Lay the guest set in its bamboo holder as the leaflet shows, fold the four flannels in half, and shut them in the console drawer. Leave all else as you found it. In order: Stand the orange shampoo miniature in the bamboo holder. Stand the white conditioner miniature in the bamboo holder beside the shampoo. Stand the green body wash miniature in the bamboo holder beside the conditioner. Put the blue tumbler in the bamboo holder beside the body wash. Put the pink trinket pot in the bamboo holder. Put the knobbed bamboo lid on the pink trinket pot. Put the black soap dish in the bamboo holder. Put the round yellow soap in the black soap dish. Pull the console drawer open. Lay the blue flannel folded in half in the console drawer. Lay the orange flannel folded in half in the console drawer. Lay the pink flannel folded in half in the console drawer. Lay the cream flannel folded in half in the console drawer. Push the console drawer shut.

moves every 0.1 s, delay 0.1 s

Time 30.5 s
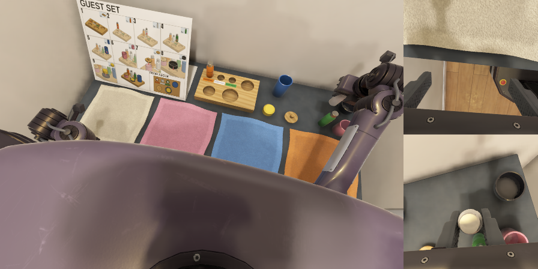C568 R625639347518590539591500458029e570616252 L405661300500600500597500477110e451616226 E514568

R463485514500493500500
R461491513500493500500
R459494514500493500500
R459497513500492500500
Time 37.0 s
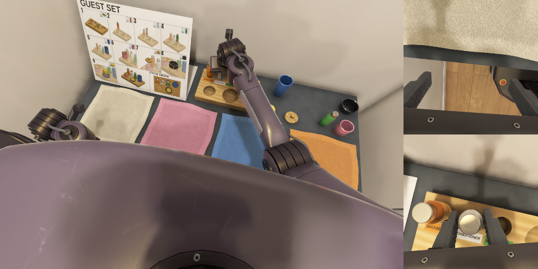C568 R522655384498590543600500504037e551603274 L405661299500600500597500477110e451616226 E514568

hold
hold
hold
R501492495
R502484490
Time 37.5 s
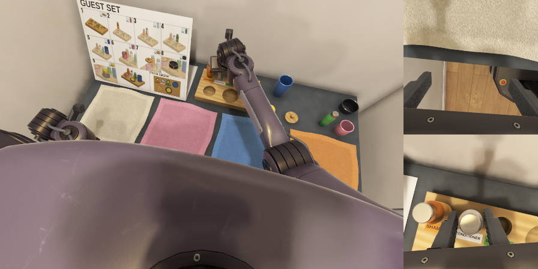C568 R522655384498590543600500504036e551604274 L405661299500600500597500477110e451616226 E514568

R503476486
R504471483
R511471479
R520476475
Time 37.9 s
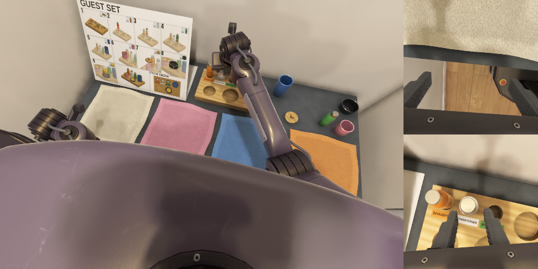C568 R523644378498590543600501504036e553607270 L405661299500600500597500477110e451616226 E514568

R527484475500501500500
R533491475500503500500
R536496475500505500500
R536497475500507500504
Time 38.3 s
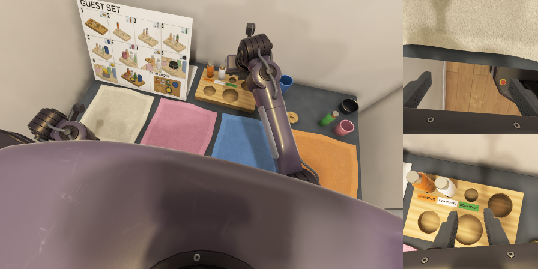C568 R536638367499590544600501501036e558613260 L405661299500600500597500477110e451616226 E514568

R536498476500507500500
R536498476500507500506
R536499477500507500500
R537499478500507500508
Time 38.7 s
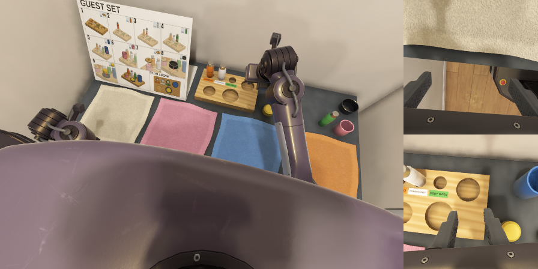C568 R552637357503590544600501490036e563617250 L405661299500600500597500477110e451616226 E514568

R538499478499507500500
R538500479500506500510
R539500481500506499500
R539500481500507499500
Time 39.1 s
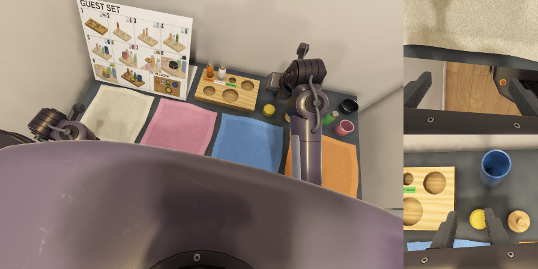C568 R569637348508590543598501481045e564619241 L405661300500600500597500477110e451616226 E514568

R539500481500507500500
R538501480500507500500
R538501481500507499500
R538500481500507499500
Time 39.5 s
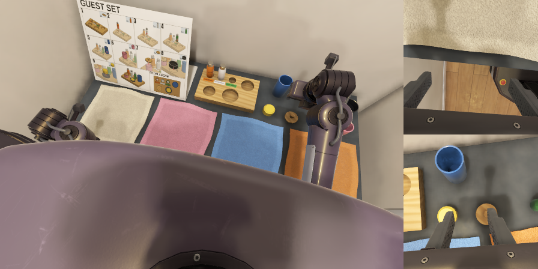C568 R587638340513590542595501470046e563620235 L405661300500600500597500477110e451616226 E514568

R539501481500505500500
R539502481500504500500
R538503483
R537506485
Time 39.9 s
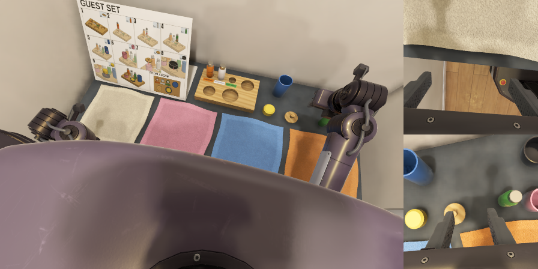C568 R604639332516590541593500463046e559621233 L405661300500600500597500477110e451616226 E514568

R534512489
R529517493
R523516496
R516512497
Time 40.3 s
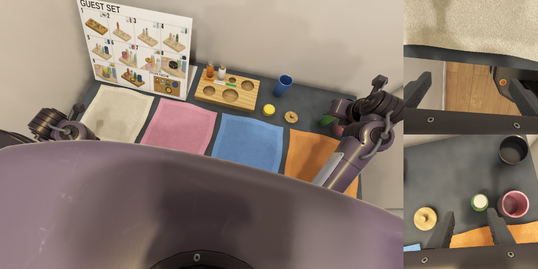C568 R618645328516590541593500463046e555620238 L405661300500600500597500477110e451616226 E514568

R508506498
hold
hold
hold
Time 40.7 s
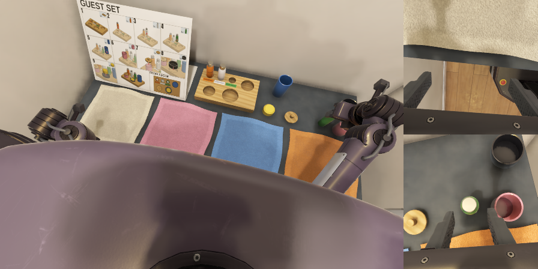C568 R621647328516590541593500463046e556620239 L405661300500600500597500477110e451616226 E514568

hold
hold
R499500500
hold
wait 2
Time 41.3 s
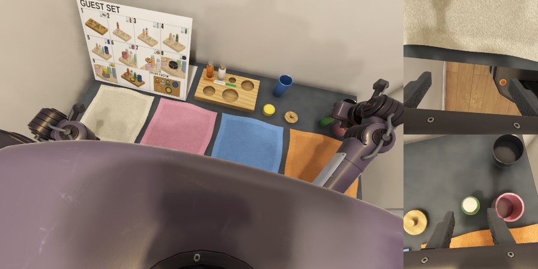C568 R621647328516590541593500463046e556620239 L405661300500600500597500477110e451616226 E514568

R501506502
R503514505
R503516507
R503516507
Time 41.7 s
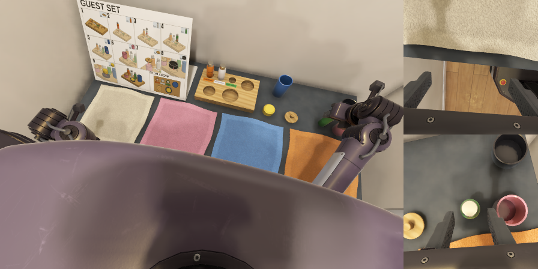C568 R622652330516590540593500463046e557620239 L405661300500600500597500477110e451616226 E514568

R503516506500501500500
R502514506
R501508503
hold
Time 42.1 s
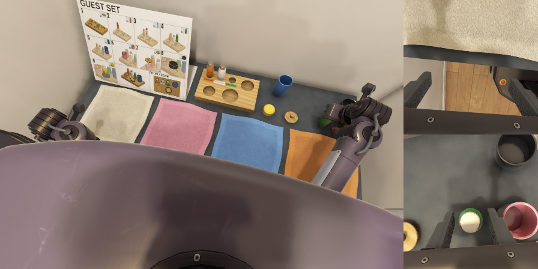C568 R623658333516590540593500462046e559620240 L405661300500600500597500477110e451616226 E514568

hold
R500499499
R500500499500500500495
hold
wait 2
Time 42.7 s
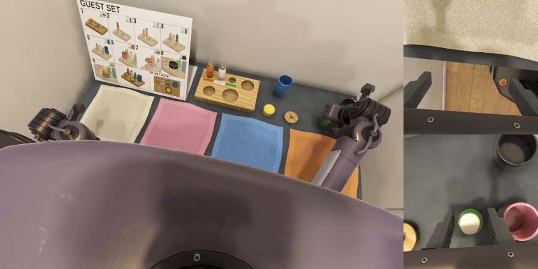C568 R623659333516590540593500462046e559620240 L405661300500600500597500477110e451616226 E514568

R500499499500500500495
hold
R500499500501500500495
hold
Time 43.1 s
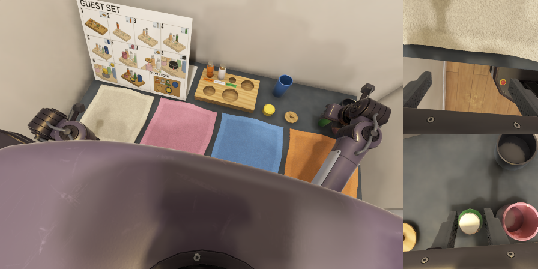C568 R623659333516590540593500462036e559620240 L405661300500600500597500477110e451616226 E514568

R499499499500500500495
hold
R500499499
hold
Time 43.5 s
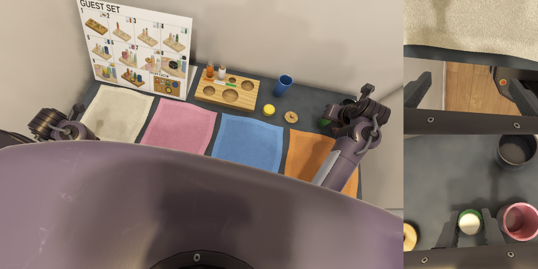C568 R623659333516590540593500462029e559620240 L405661300500600500597500477110e451616226 E514568

R500499499500500500495
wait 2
R500491499
R500481499
R498473500
R494468502
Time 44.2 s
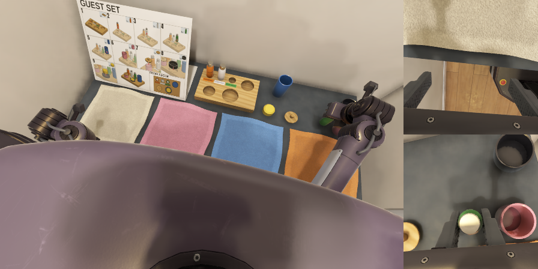C568 R623655333516590540593500462029e559620240 L405661300500600500597500477110e451616226 E514568

R483469506500499500500
R472475510500497500500
R465484513500495500500
R462491514500494500500
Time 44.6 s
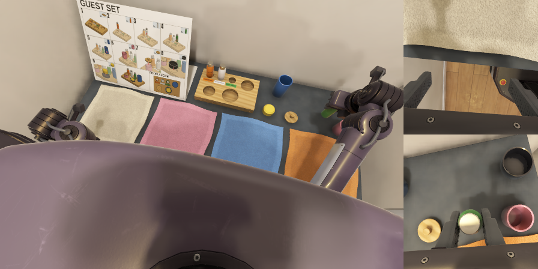C568 R616642336516590541593500464029e560620241 L405661300500600500597500477110e451616226 E514568

R460495514500494501500
R460497515500493501500
R460498515501493500500
R460498514501494500500
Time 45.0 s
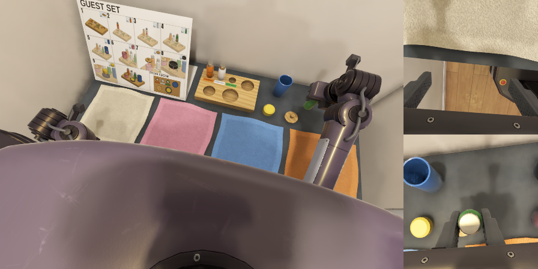C568 R598640343511590542596500473029e560620241 L405661300500600500597500477110e451616226 E514568

R460498514500493500500
R461499514500493500500
R461500515500494501500
R460500515500494501500
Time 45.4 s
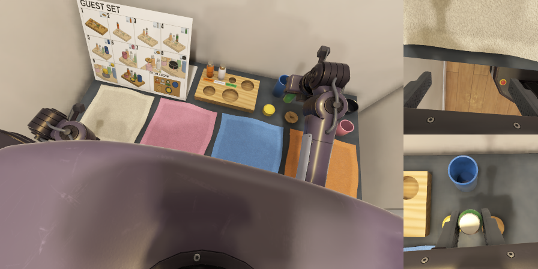C568 R580639349508590543599500483029e561619242 L405661300500600500597500477110e451616226 E514568

R460499515501493500500
R462499516501493500500
R464499519500494500500
R465500522500494500500
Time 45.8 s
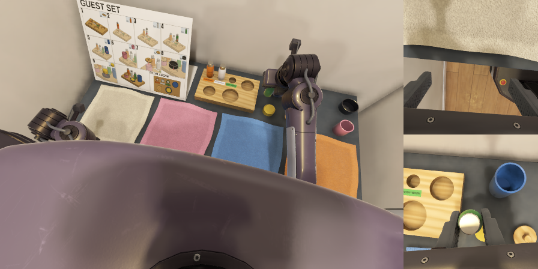C568 R563639357503590544600500493029e561618246 L405661300500600500597500477110e451616226 E514568

R467501525500496501500
R469501527500498501500
R471502528
R472504528
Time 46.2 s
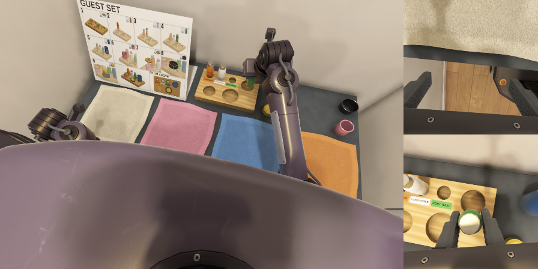C568 R547640368500590543600500499029e559614257 L405661299500600500597500477110e451616226 E514568

R476509525
R480514520
R487517511
R493515504501500500500
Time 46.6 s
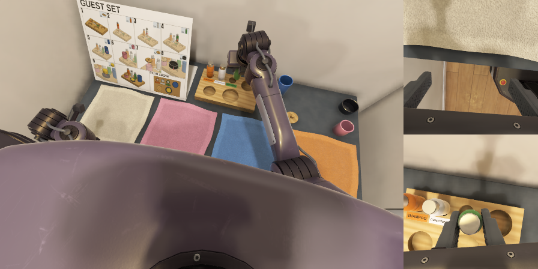C568 R536645379500590543600500499029e556609268 L405661299500600500597500477110e451616226 E514568

R498509500
R501502499
hold
hold
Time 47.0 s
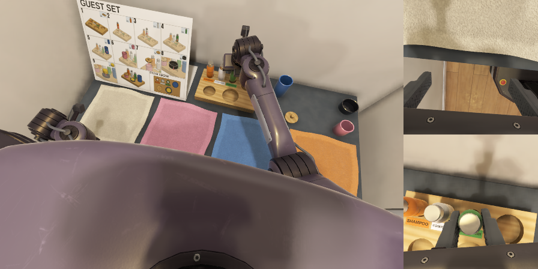C568 R534649381500590544600500499029e555608269 L405661299500600500597500477110e451616226 E514568

R500500499
R501501499
R501502499
R501504499
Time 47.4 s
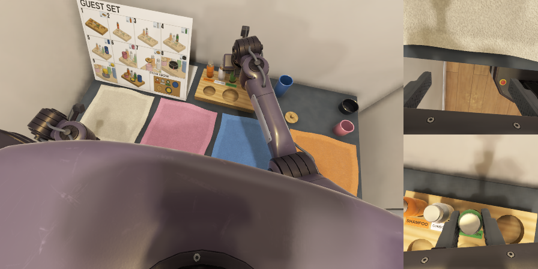C568 R534650381500590544600500499029e555608269 L405661299500600500597500477110e451616226 E514568

R501504499
R501503499
R501503499
R501503499
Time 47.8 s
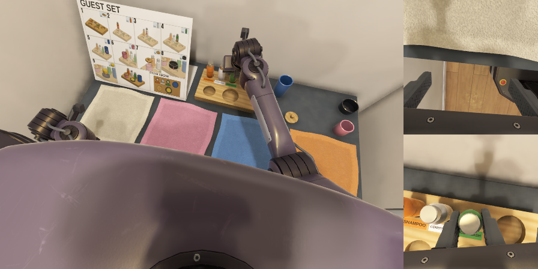C568 R534652381500590544600500499029e555608269 L405661299500600500597500477110e451616226 E514568

R500503499
R500503499
R501502499
R501502499
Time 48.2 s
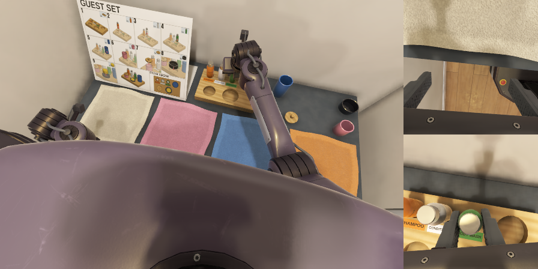C568 R534654381500590544600500499029e555608269 L405661299500600500597500477110e451616226 E514568

R501503498
R500503498
R501503499
R501503499
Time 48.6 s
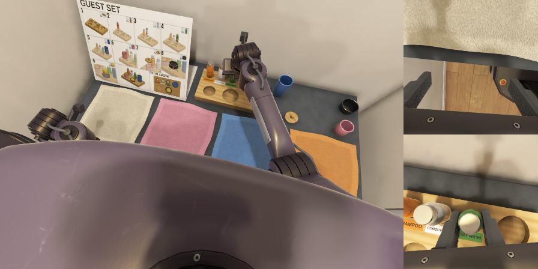C568 R534655381500590544600500499029e555608269 L405661299500600500597500477110e451616226 E514568

R501504499
R501499499500500500500
hold
hold
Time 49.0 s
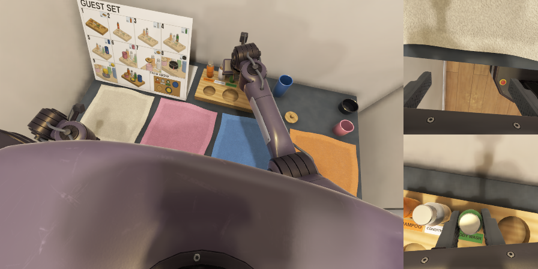C568 R534655381500590544600500499029e555608269 L405661300500600500597500477110e451616226 E514568

hold
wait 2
R500499499500500500510
R500500498500500500507
hold
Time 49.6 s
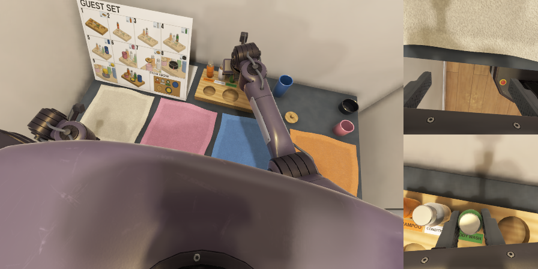C568 R534655381500590544600500499029e555608269 L405661299500600500597500477110e451616226 E514568

hold
R501499499
hold
hold
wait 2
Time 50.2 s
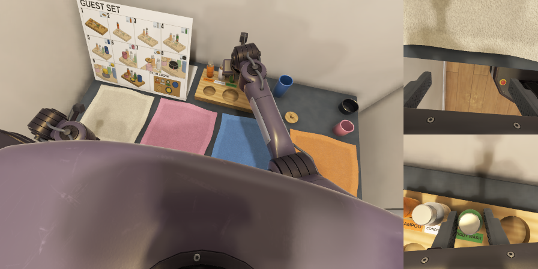C568 R534656381500590544600500499036e555608269 L405661299500600500597500477110e451616226 E514568

R501492496
R501484492
R501477488
R503472485
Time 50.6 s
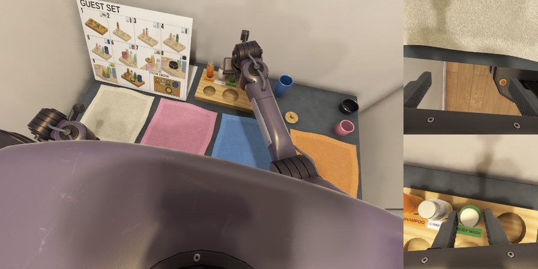C568 R534651379500590544600500499036e556609267 L405661299500600500597500477110e451616226 E514568

R510472484500501500500
R518475483500502500511
R528483484499504500500
R535490486499505500522
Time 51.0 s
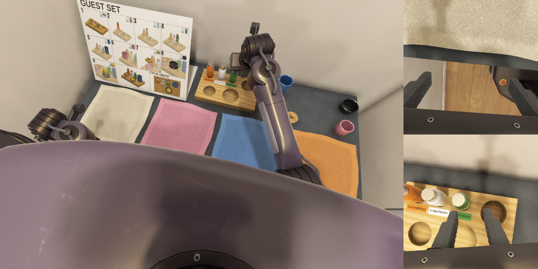C568 R540640372501590544600500497036e558612263 L405661299500600500597500477110e451616226 E514568

R537496487500506500500
R538498488500506500531
R538499489500506500500
R538498489500506500511
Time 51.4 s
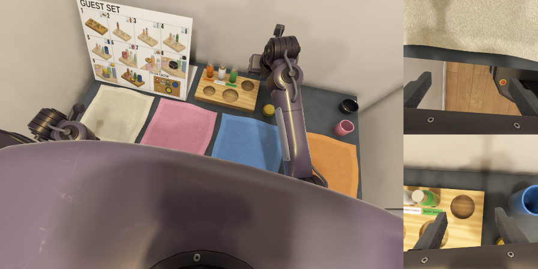C568 R557638367505590543599500488069e562614258 L405661299500600500597500477110e451616226 E514568

R538500489500506500500
R538501490500505499500
R535505493500504499500
R531508496500504500500
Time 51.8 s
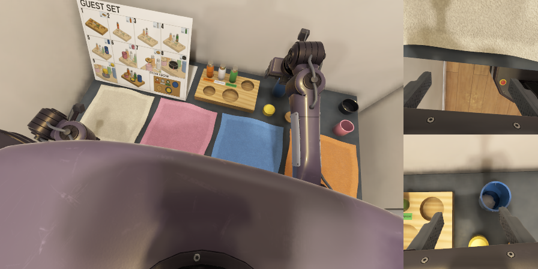C568 R573638363509590542598500480078e565616254 L405661299500600500597500477110e451616226 E514568

R524509499
R515509501
R507505501
hold
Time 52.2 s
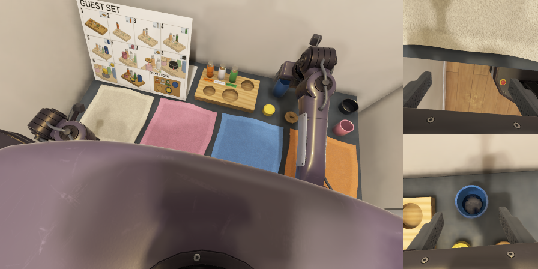C568 R582643363510590542597500477078e565616253 L405661299500600500597500477110e451616226 E514568

hold
R501508503
R502517507
R503520509
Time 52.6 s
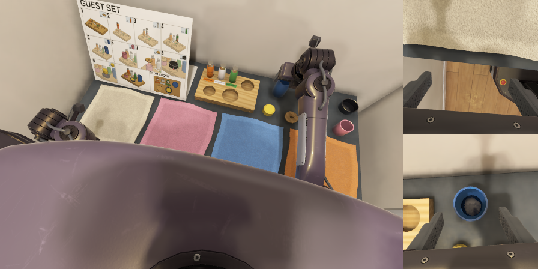C568 R583646365510590542597500477078e566616254 L405661300500600500597500477110e451616226 E514568

R502520508
R502519508
R502517507
R502510503
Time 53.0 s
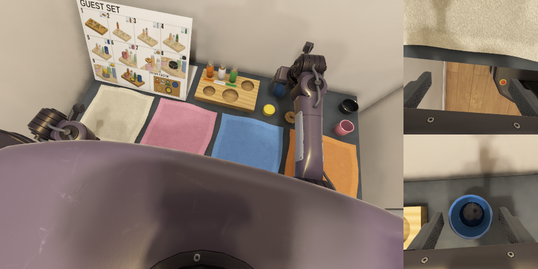C568 R584655369510590542597500477078e566615256 L405661299500600500597500477110e451616226 E514568

R501503500
hold
hold
R500499499501500500495
hold
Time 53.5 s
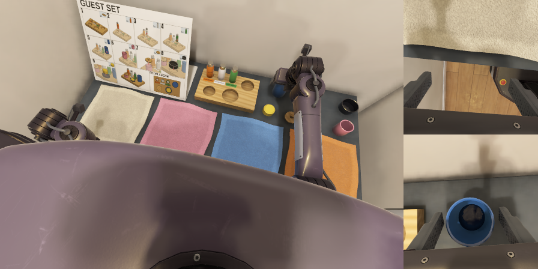C568 R584656370510590542597500477078e566614257 L405661299500600500597500477110e451616226 E514568

hold
hold
R500499499500500500495
hold
